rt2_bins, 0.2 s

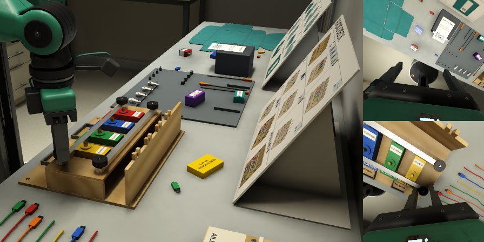R 331 -682 78, 0 0 -100, 40 -92 0, 32. L 563 111 319, 0 0 -100, 0 -100 0, 110. Base. Camera 526 -1298 431, 2 90 -43, 100 0 3

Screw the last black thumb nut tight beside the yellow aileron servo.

0 128 128 128 126 129 217 182 128 128 128 128 128 128 0 128 128 128
